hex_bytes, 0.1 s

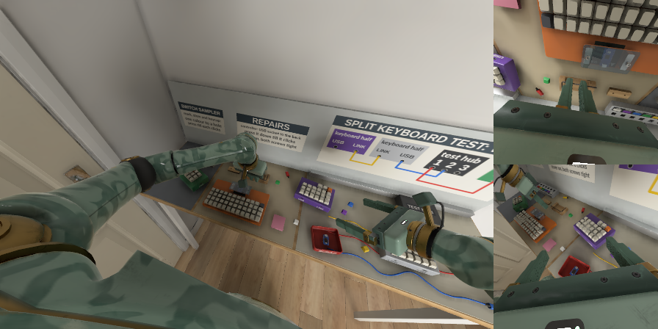R 301 425 213, -42 58 70, 86 0 51, 110. L 31 525 414, 20 96 20, -89 9 45, 13. Base. Head 21 47. Camera 598, 0 73 68, 100 0 0

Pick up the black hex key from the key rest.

8008008008008008000127DB7F58228267B55F8E10800800800800800
